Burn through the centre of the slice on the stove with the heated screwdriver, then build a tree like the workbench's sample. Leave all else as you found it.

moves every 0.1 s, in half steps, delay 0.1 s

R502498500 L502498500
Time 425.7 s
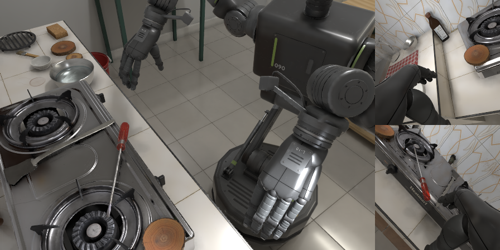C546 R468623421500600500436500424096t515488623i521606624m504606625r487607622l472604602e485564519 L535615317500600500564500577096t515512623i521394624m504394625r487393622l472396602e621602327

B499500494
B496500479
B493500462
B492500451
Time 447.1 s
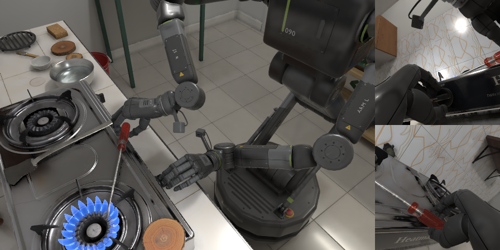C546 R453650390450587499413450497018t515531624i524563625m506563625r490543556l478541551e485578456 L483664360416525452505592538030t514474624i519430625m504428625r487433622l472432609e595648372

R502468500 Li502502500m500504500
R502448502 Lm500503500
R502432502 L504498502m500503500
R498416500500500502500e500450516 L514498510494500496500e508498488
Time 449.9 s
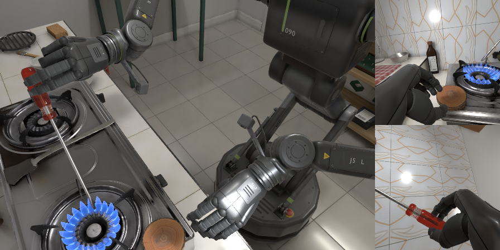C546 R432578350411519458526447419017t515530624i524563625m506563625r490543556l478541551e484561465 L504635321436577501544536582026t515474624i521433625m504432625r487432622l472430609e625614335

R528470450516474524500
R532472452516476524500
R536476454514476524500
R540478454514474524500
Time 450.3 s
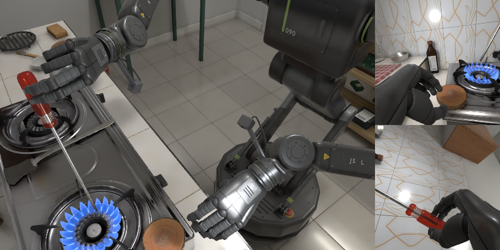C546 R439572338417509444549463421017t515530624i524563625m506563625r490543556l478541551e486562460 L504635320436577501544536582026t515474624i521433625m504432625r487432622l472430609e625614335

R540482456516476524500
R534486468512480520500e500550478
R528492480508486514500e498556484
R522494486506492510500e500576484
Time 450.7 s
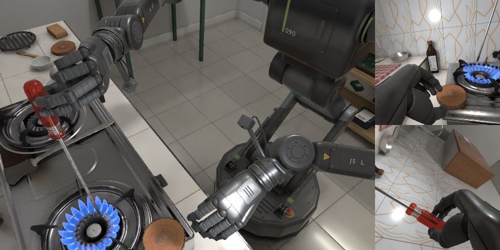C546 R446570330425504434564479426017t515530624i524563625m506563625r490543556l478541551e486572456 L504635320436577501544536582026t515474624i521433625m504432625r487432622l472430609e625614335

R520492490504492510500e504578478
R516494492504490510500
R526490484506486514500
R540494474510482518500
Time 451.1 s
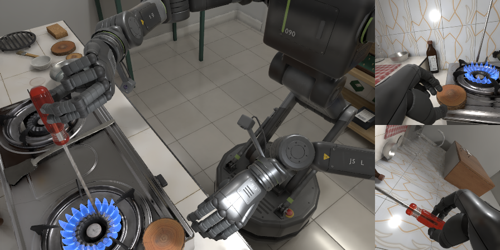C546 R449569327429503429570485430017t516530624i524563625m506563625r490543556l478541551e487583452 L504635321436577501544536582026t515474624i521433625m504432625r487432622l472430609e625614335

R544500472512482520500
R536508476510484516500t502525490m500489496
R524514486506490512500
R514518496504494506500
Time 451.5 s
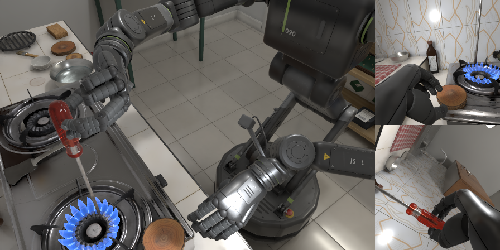C546 R458571320438500421579501438017t516531624i524563626m506563625r490543556l478541551e493587444 L504635320436577501544536582026t515474624i521433625m504432625r487432622l472430609e625614335

R504514502
R502504504
hold
hold
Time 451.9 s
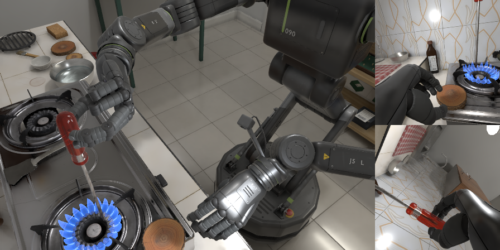C546 R458574320439500421579502439017t516531624i524563626m506563625r490543556l478541551e493588444 L504635321436577501544536582026t515474624i521433625m504432625r487432622l472430609e625614335

hold
hold
R500498506
R500496508 L500496504
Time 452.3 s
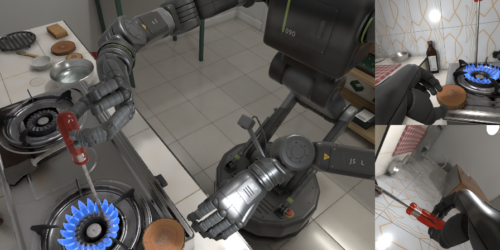C546 R458573320439500421579502439017t516531624i524563626m506563626r490543556l478541551e493588444 L504635320436577501544536582026t515474624i521433625m504432625r487432622l472430609e625614335

R500496508
hold
L500496504
hold
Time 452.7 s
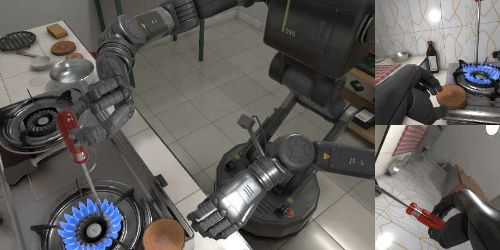C546 R458573320439500421579502439017t516531624i524563626m506563626r490543556l478541551e492588444 L504635321436577501544536582026t515474624i521433625m504432625r487432622l472430609e625614335

hold
R502506506
R500520504500500498500
R498532504
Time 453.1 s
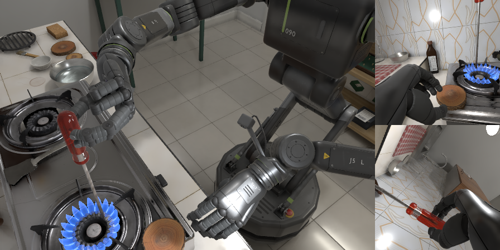C546 R458576320439501421579502439017t516531624i524563626m506563626r490543556l478541551e492589445 L504635321436577501544536582026t515474624i521433625m504432625r487432622l472430609e625614335

R500538502500500496500
R500536504500500496500
R500530504
R500518504
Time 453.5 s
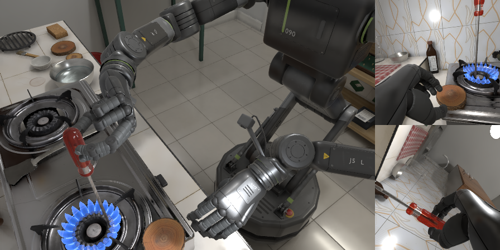C546 R458583320439502421579500439017t516531624i524563626m506563626r490543556l478541551e493593445 L504635321436577501544536582026t515474624i521433625m504432625r487432622l472430609e625614335

R500506504
R500498504500500498500
hold
Lt500499500m500502500r500502500l501502500
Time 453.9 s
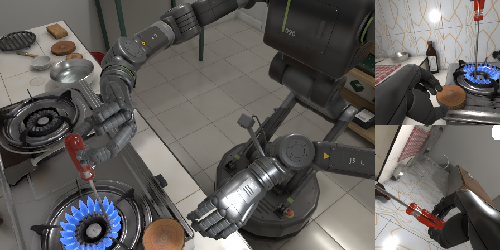C546 R458585320439503421580499439017t516531624i524563626m506563626r490543556l478541551e493595445 L504635321436577501544536582026t515474624i521433625m504432625r487432622l472430609e625614335

Rt501524491i498487495m499488495 L498500500t500496500i500504500m500505500r500506500l501505500
L492504498m500505500l500505500
L488508496t500496500i500504500m500505500r500506500l500505500
L484510494t500497500i500504500m500505500r500506500l500505500
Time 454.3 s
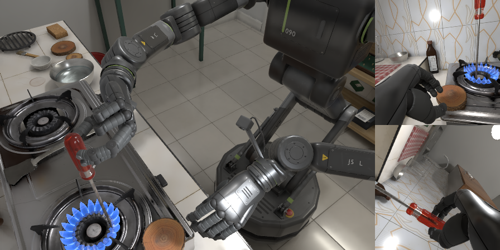C546 R458585320439503421579499439017t515531624i524563625m506563625r490543556l478541551e493595445 L503636320436577501544536582019t515471624i521436625m504437625r487438622l472435609e624614335

L484510492t500497500i500504500m500505500r500506500l500505500
L484510492t500497500i500504500m500505500r500506500l500505500
L484510492t500496500i500504500m500505500r500506500l500505500
L482512492498502500500t500496500i500504500m500505500r500505500l500505500
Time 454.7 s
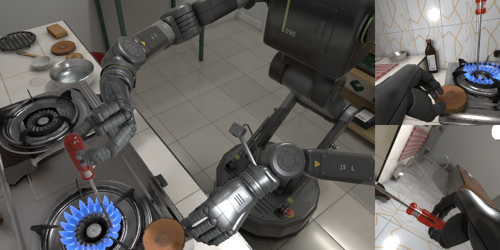C546 R457585320439503421579499439017t515531624i523563625m506563625r490543556l478541551e493595445 L500639318436577501544536582010t515467624i521441625m504443626r487445622l472441609e621616336

L482512490t500496500i500504500m500506499l500505500
L482510492t500496500i500504500
L486510492t500496500i500505500m500503500
L490512494t500496500i500505500
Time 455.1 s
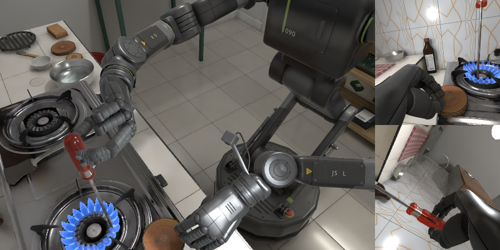C546 R457585320439503421579499439017t515531624i523563625m506563625r490543556l478541551e493595445 L496642315436577501545537581000t515462624i521446625m504449625r487449622l472446609e618617337

L492514498t500496500i500503500
L496514500t500498500
L500512502t501488495i499508497m500503498
L500512504t503475489i499515494m501506497
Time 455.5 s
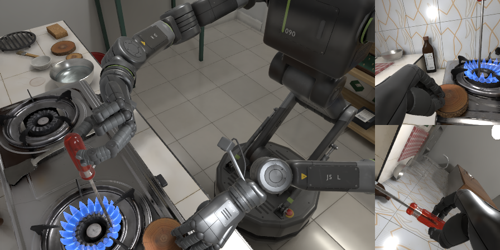C546 R458585320439503421579499439017t515531624i523563625m506563625r490543556l478541551e493595445 L495645314436577500545537581000t515459624i521449626m504450625r487449622l472447609e616618338

Lt504469484i498518491m501508495
L498508506t503479490i498513494m501505497
Lt502491496i497507497m500503499
Lt501501500i498502499m500501500
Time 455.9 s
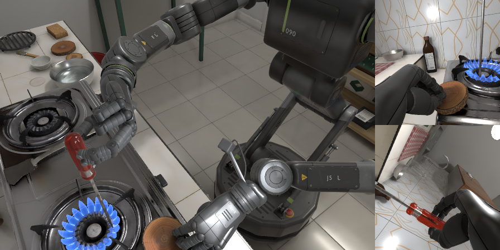C546 R458585320439503421579499439017t515531624i523563625m506563625r490543556l478541551e493595444 L495645314436576500545538581000t514453622i523450625m504450624r487449622l472447609e616619338

Lt500503501i498501500m499500501
Lt500502500
hold
Li500502499
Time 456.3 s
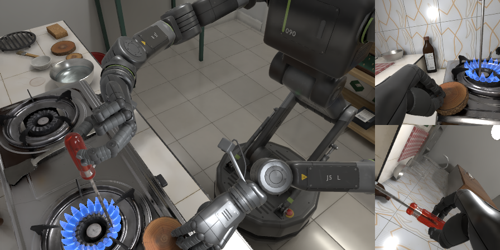C546 R458585320439503421579499439017t515531624i523563625m506563625r490543556l478541551e493595444 L494645314436576500545538581000t514457623i522449626m503451625r487449622l472447609e616619338

hold
hold
hold
hold
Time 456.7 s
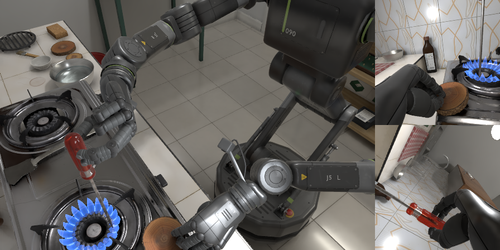C546 R458585320439503421579499439017t515531624i523563625m506563625r490543556l478541551e493595444 L494645314436576500545538581000t514457623i522449626m503451625r487449622l472447609e616619338

hold
hold
hold
hold
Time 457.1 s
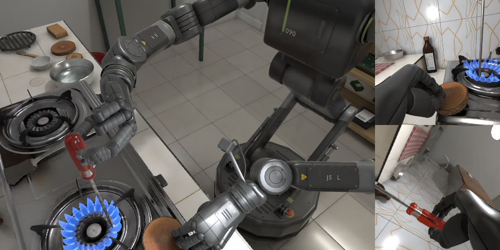C546 R458585320439503421579499439017t515531624i523563625m506563625r490543556l478541551e493595444 L494645314436576500545538581000t514457623i522449626m503451625r487449622l472447609e616619338

hold
hold
Lm501500500
hold
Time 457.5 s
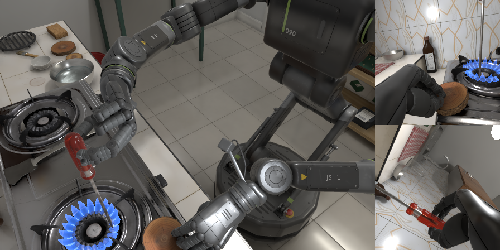C546 R458585320439503421579499439017t515531624i523563625m506563625r490543556l478541551e493595444 L494645314436576500545538581000t514457623i522449626m504451625r487449622l472447609e616619338

hold
hold
hold
hold
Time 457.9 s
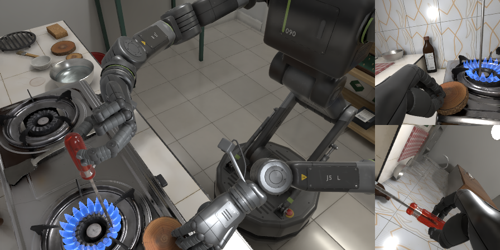C546 R458585320439503421579499439017t515531624i523563625m506563625r490543556l478541551e493595444 L495645314436576500545538581000t514457623i522449626m504450625r487449622l472447609e616619338

hold
hold
hold
hold
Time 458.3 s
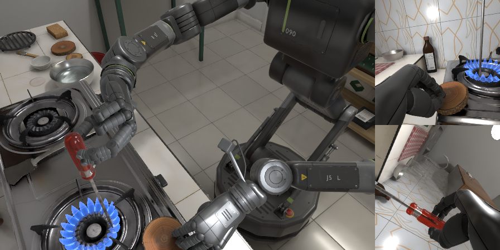C546 R458585320439503421579499439017t515531624i523563625m506563625r490543556l478541551e493595444 L495645314436576500545538581000t514457623i522449626m504450625r487449622l472447609e616619338

hold
hold
hold
hold
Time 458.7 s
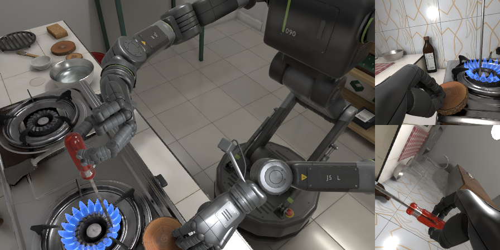C546 R458585320439503421579499439017t515531624i523563625m506563625r490543556l478541551e493595444 L495645314436577500545538581000t514457623i522449626m504450625r487449622l472447609e616619338

hold
hold
hold
Rt500524492m500487495
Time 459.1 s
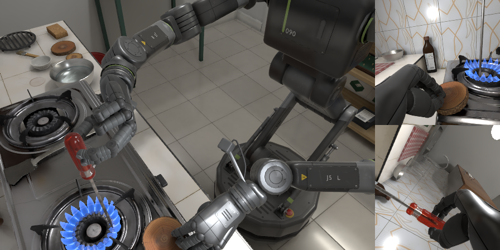C546 R458585320439503421579499439017t515531624i523563625m506563625r490543556l478541551e493595444 L495645314436577500545538581000t514457623i522449626m504450625r487449622l472447609e616619338

hold
hold
hold
hold
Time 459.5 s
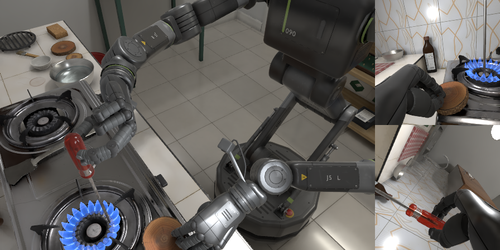C546 R458585320439503421579499439017t514531624i523563625m507563626r490543556l478541551e493595444 L495645314436577500545538581000t514457623i522449626m504450625r487449622l472447609e616619338

hold
Rt502525490i499488496 Lt500500499
hold
hold
